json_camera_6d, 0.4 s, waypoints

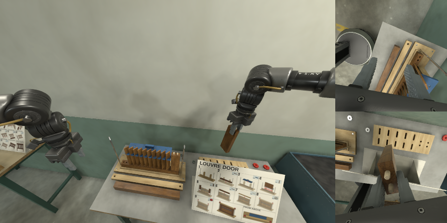R 347 104 579, 0 83 56, 97 -14 21, 22. L -393 215 486, 0 83 56, -2 -56 83, 52. Base. Camera 835, 0 -83 -56
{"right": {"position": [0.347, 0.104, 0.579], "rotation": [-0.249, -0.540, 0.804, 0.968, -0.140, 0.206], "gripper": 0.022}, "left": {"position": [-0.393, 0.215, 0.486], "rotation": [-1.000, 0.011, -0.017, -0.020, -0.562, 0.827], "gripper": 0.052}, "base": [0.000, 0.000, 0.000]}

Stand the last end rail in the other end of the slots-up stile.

{"right": {"position": [0.345, 0.103, 0.579], "rotation": [-0.249, -0.541, 0.803, 0.968, -0.142, 0.205], "gripper": 0.000}, "left": {"position": [-0.395, 0.216, 0.485], "rotation": [-1.000, 0.012, -0.016, -0.020, -0.563, 0.826], "gripper": 0.052}, "base": [0.000, 0.000, 0.215]}
